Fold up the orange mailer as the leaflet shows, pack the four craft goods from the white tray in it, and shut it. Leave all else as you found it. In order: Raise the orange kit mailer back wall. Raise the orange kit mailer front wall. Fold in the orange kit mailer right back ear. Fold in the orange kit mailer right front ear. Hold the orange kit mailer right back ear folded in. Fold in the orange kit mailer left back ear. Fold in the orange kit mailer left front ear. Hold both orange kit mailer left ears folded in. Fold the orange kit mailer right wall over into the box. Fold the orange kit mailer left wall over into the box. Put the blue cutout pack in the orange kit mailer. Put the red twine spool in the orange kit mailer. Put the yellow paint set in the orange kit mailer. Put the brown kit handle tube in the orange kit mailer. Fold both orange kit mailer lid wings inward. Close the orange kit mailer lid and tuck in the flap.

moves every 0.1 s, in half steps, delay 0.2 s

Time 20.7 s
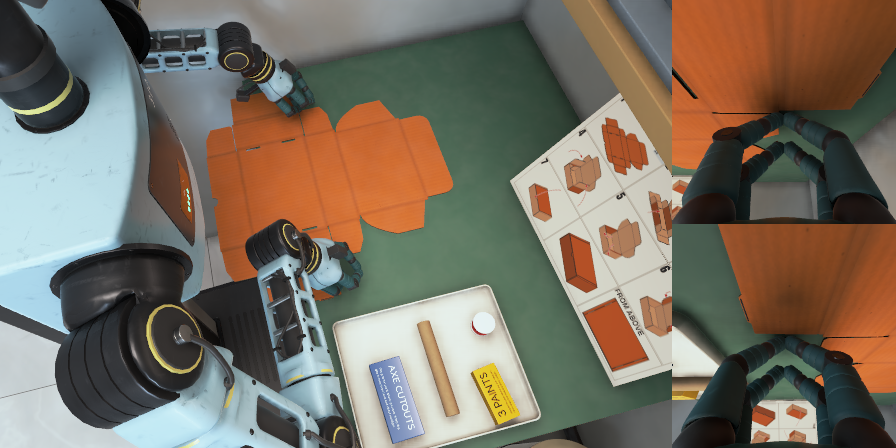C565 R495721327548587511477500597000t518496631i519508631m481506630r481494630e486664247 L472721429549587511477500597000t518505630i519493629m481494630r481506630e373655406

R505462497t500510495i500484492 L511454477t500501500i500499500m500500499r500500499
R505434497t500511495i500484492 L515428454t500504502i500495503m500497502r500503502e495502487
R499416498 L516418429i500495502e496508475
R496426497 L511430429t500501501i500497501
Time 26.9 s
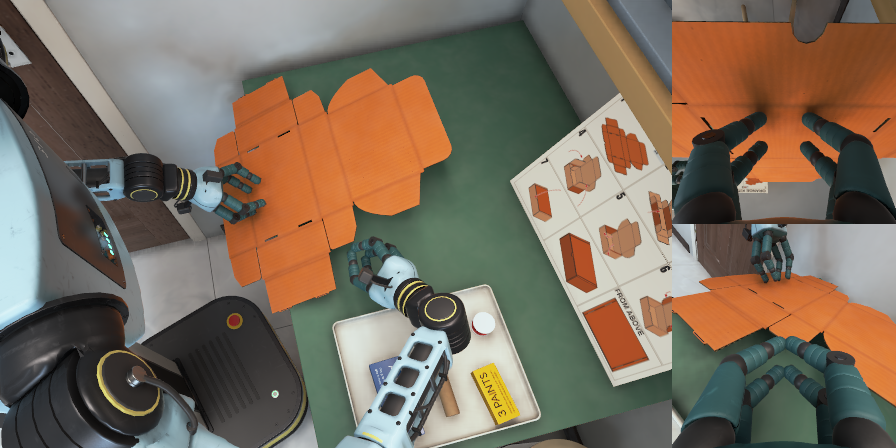C565 R502707331447548570550451571000t518495630i519508630m481507631r481493631e487656234 L447722371573566518477500597036t518526631i519474631m481474631r481527631e336661348

R532502506514516542500
R530504505514516542500
R532502506515516544500m500497498
R525502505514514538500r500503498 Lt499500500
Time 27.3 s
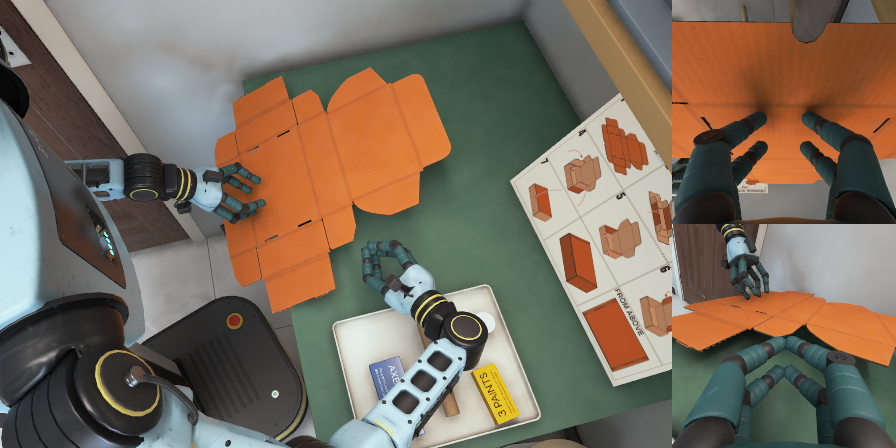C565 R508707332445528578568460562000t518495630i519508630m481507631r481493631e486660242 L447722371573566517477500597036t519526631i519474631m481474631r481527631e336661348

R515502504508508525500
R505500502504504512500 Li500498500
hold
hold
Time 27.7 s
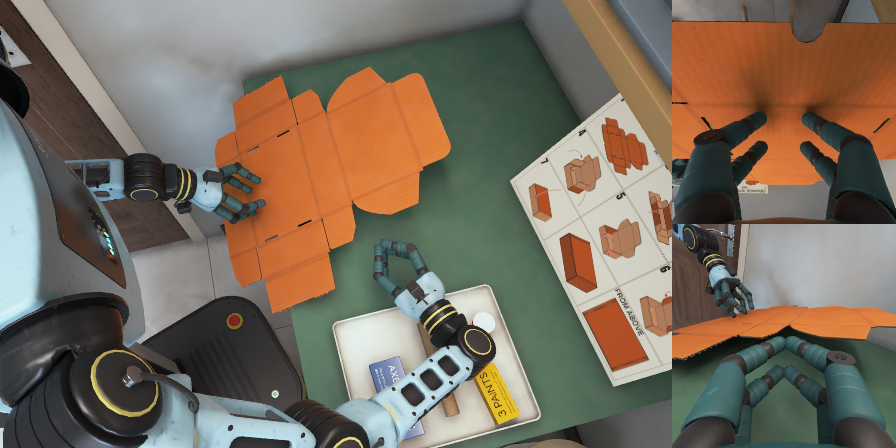C565 R512708332446511584579471554000t518495630i519508630m481507630r481493630e486661253 L447722371573566517477500597036t518526631i519474631m481474631r481527631e336661348

hold
R488496515501500497500
R473494531502500495500
R463498548
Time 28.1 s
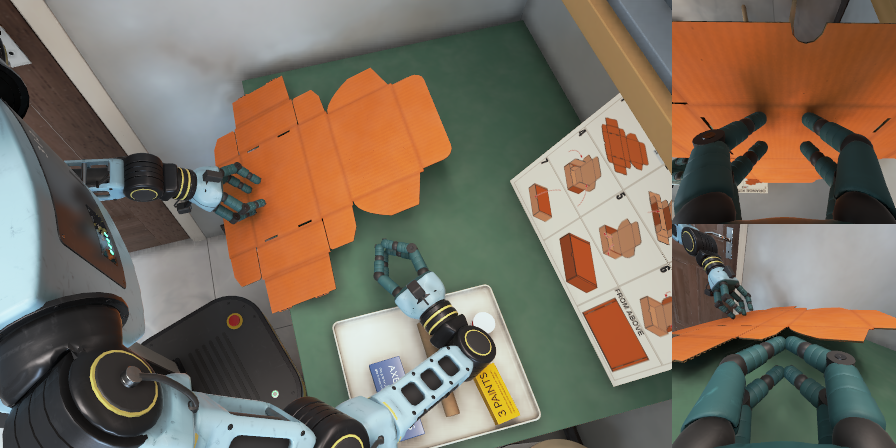C565 R512707333447510584579471554000t518495630i519508630m481507630r481493630e486661253 L447722371573566517477500597036t518526631i519474631m481474631r481527631e336661348

R458502555
R458506559
R459506561
R459506561e492508524
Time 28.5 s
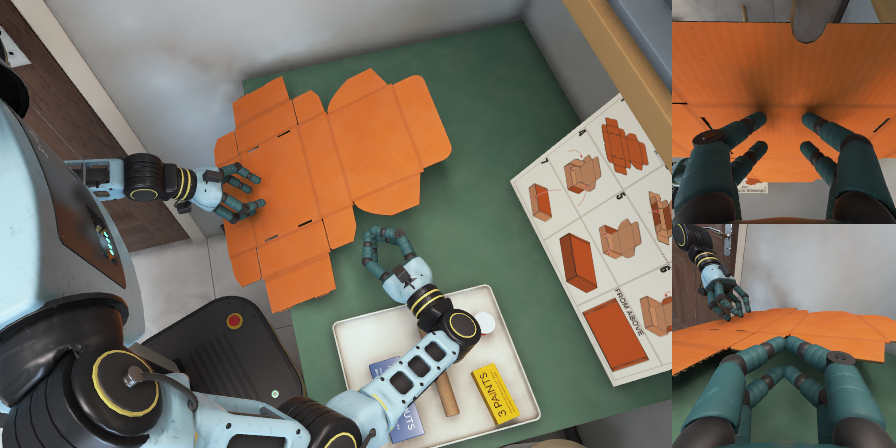C565 R506708342447511584578469554000t518495630i519508630m481507630r481493630e483664254 L447722371573566517477500597036t518526631i519474631m481474631r481527631e336661348

R459508561
R459508561
R462508557
R474510542496498504500
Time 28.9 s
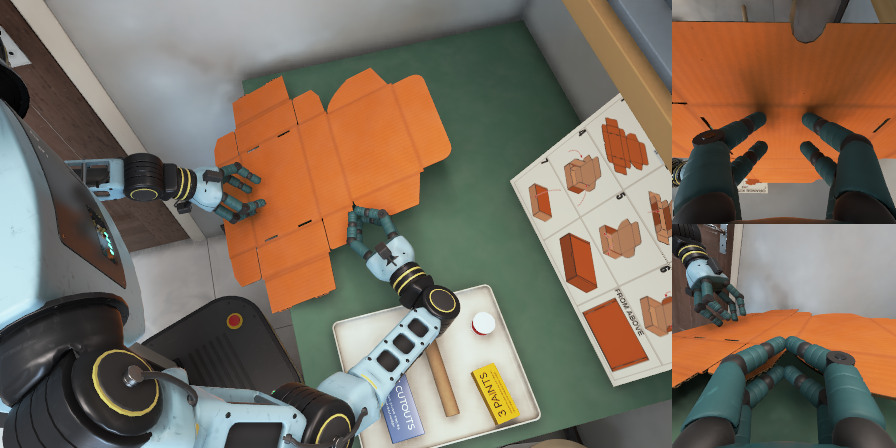C565 R500709351447511584578469554000t518495630i519508630m481507630r481493630e482665258 L447722371573566517477500597036t518526631i519474631m481474631r481527631e336661348

R489514523493498508500 L500498500
R503518510490496512500 L502490499
R506518504488498513500 L507480501
R505512502491498509500 L532474506
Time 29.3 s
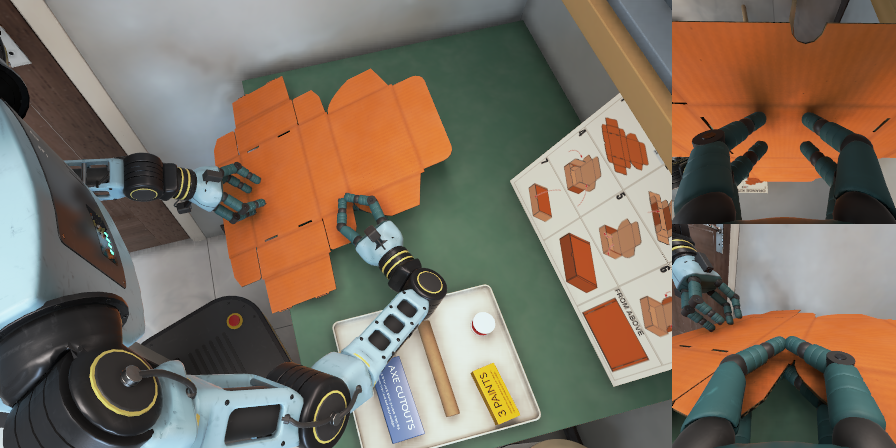C565 R497711358445511583579474556000t518495630i519508630m481507630r481493630e482665266 L447722371573566517477500597036t518526631i519474631m481474631r481527631e336661348

L556470514i500501500e542532508
L568478515i500501500e556540510
L564490515e555538511
L543498510
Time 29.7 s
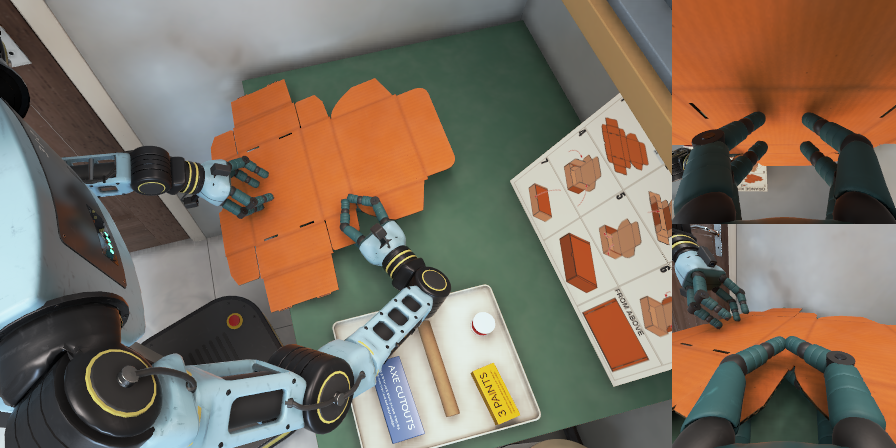C565 R497713358444512582579479557000t518495630i519508630m481507630r481493630e482663269 L453718372573566518477500597037t518526631i519473631m481474631r481527631e338663349

hold
R497498499
L502500499
hold
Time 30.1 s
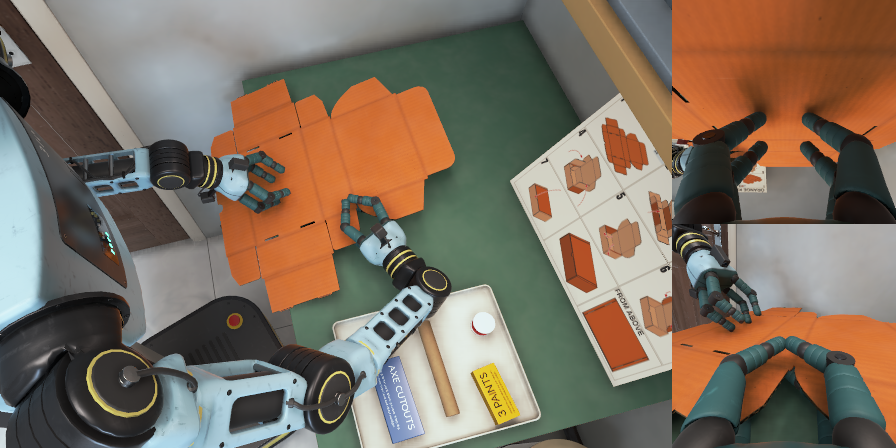C565 R497713358444512582579479557000t518495630i519508630m481507630r481493630e482663269 L460717374573566517477500597036t518526631i519474631m481474631r481527631e346668350

hold
R495496498510502488500 L500504500
R491494496517504476500 L500506500
R490494494519502466500 L500510500
R490496494518500464500 L503512501t501500500
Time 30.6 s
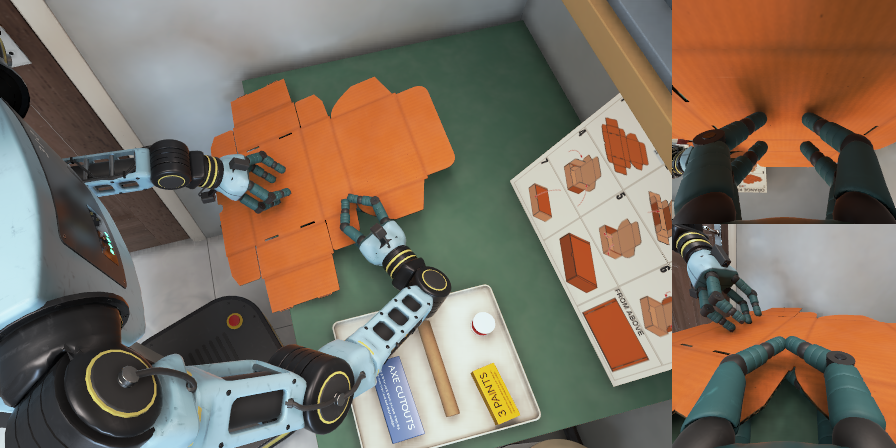C565 R497713358445512582579475556000t518495630i519508630m481507630r481493630e482664267 L460717374573566517477500597036t518526631i519474631m481474631r481527631e346668350

R488498495515498463500m500496499 L503514501
R487500497515496463500 L501518502
R487502496514496462500 L501520502i500499501
R485502496514496462500r500504499 L501522502
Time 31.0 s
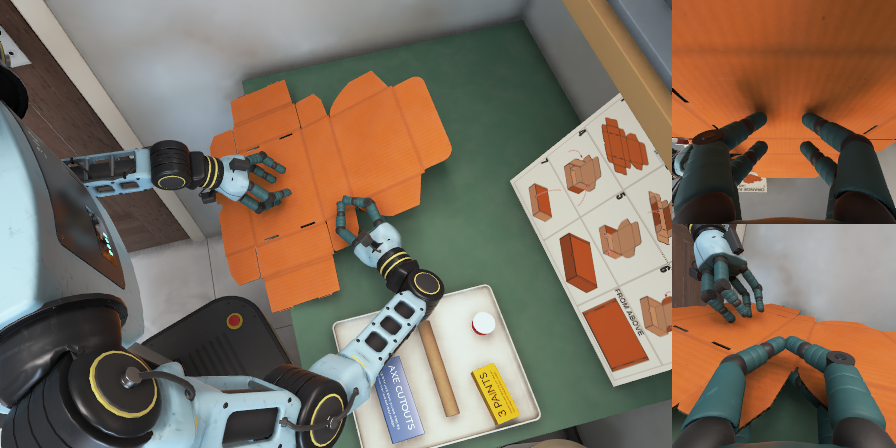C565 R495712357447515584571454553000t518495630i519508630m481507630r481494630e480666262 L460718374573566517477500597036t518526631i519475630m481474631r481527631e346668350

R483502497512496462500e495506467 L501522502
R481502498512496462500e495504467 L500522500
R478500496512496458500 L498522501t501499500
R475496495513496455500 L498520501i500498502
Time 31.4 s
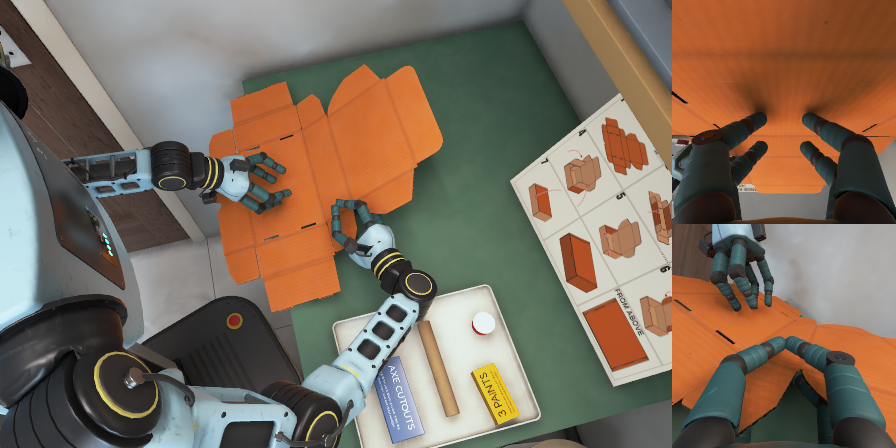C565 R494713356449519584560438551000t518495630i519508630m481507631r481494630e479667258 L460718374574565517477500597036t518526631i519475630m481474631r481527631e346668350

R470490495512496453500
R470488495512496453500
R470490495511494452500 Lt502499500
R470492495511494452500 Li500497502
